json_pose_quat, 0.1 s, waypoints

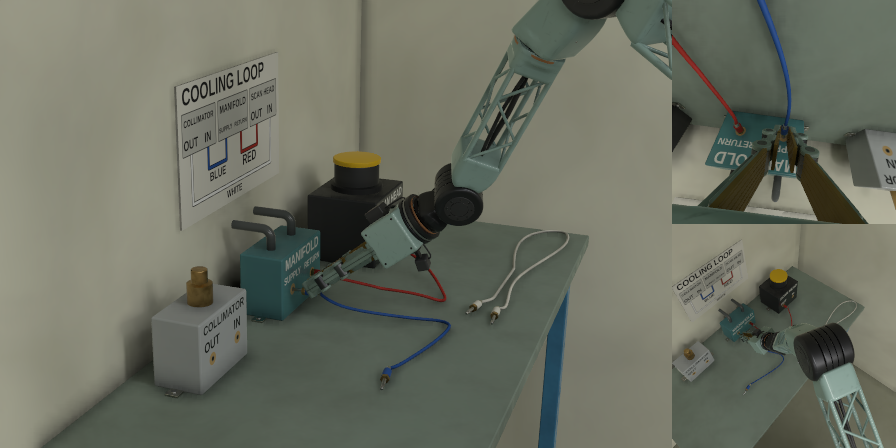R 1031 -373 70, 78 -1 -62, 1 100 0, 13. Base. Camera 357 1280 787, 34 -88 -32, -93 -36 1
{"arm": {"position": [1.031, -0.373, 0.070], "rotation": [0.436, 0.003, 0.900, -0.003], "gripper": 0.013}, "base": [0.000, 0.000, 0.000]}

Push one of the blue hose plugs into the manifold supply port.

{"arm": {"position": [1.037, -0.373, 0.070], "rotation": [0.440, 0.004, 0.898, 0.000], "gripper": 0.000}, "base": [0.001, 0.000, 0.001]}
